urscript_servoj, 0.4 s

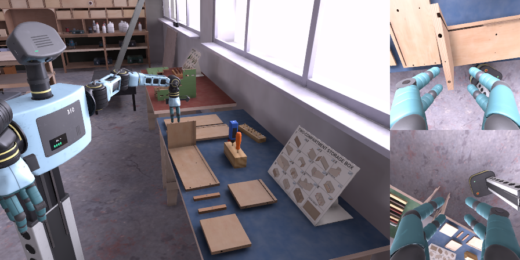R joints 142 82 -110 110 -71 113 52, 372 -375 1321, 5 3 -100, -94 35 -4, 36, tips 19 -26 131, 19 26 131, -19 26 131, -19 -26 131. L joints 88 109 -100 65 -83 79 -107, 204 733 1073, 2 -1 -100, 47 -88 2, 51, tips 18 33 131, 19 -35 131, -19 -32 131, -19 32 131. Torso joints 862. Base. Camera 864 -680 1735, -32 84 -43, 94 35 -1
servoj([2.4796, 1.4235, -1.9210, 1.9284, -1.2388, 1.9742, 0.9126]) # right
rq_move(172) # right
set_thumb([0.019, -0.026, 0.131]) # right
set_index([0.019, 0.026, 0.131]) # right
set_middle([-0.019, 0.026, 0.131]) # right
set_ring([-0.019, -0.026, 0.131]) # right
servoj([1.5321, 1.9088, -1.7446, 1.1399, -1.4507, 1.3793, -1.8590]) # left
rq_move(139) # left
set_thumb([0.018, 0.033, 0.131]) # left
set_index([0.019, -0.035, 0.131]) # left
set_middle([-0.019, -0.032, 0.131]) # left
set_ring([-0.019, 0.032, 0.131]) # left
set_torso([0.862])
set_base([0.000, 0.000, 0.0000])

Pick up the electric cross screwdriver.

servoj([2.4783, 1.4183, -1.9216, 1.9228, -1.2381, 1.9721, 0.9116]) # right
servoj([1.4801, 2.0949, -1.6857, 1.6895, -1.4874, 1.4845, -1.9112]) # left
rq_move(127) # left
set_thumb([0.018, 0.036, 0.131]) # left
set_index([0.019, -0.037, 0.131]) # left
set_middle([-0.019, -0.035, 0.131]) # left
set_ring([-0.019, 0.036, 0.131]) # left
set_base([0.000, 0.000, 0.0001])
